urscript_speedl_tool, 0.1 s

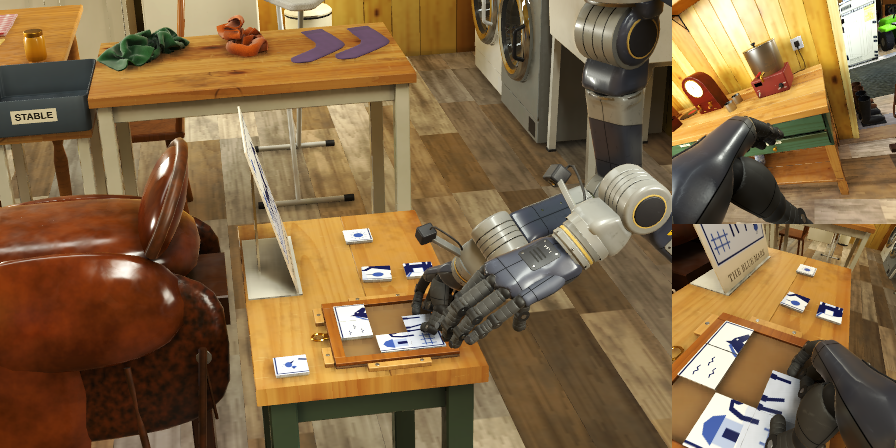R 95 921 1593, -44 89 -14, -13 9 99, 32, tips 15 15 108, 16 80 110, 6 45 63, -11 43 56, -22 42 51. L 152 696 1199, -38 92 13, 83 28 48, 96, tips 15 12 123, 21 -106 124, 4 -106 125, -13 -107 122, -28 -104 102. Base. Camera 931, -2 42 91, 100 4 0

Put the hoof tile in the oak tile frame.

speedl(in_tool([0.038, 0.023, -0.074, 0.00, 0.00, 0.00]), a=5) # right
rq_move(162) # right
set_thumb([-0.004, -0.032, 0.026]) # right
set_index([0.000, 0.033, 0.041]) # right
set_middle([0.000, 0.000, 0.000]) # right
set_ring([0.000, 0.000, 0.000]) # right
set_little([0.000, 0.000, 0.000]) # right
speedl(in_tool([0.000, 0.000, 0.000, 0.00, 0.00, 0.00]), a=5) # left
rq_move(0) # left
set_thumb([0.000, 0.000, 0.000]) # left
set_index([0.000, 0.000, 0.000]) # left
set_middle([0.000, 0.000, 0.000]) # left
set_ring([0.000, 0.000, 0.000]) # left
set_little([0.000, 0.000, 0.000]) # left
set_base([0.000, 0.000, 0.00])
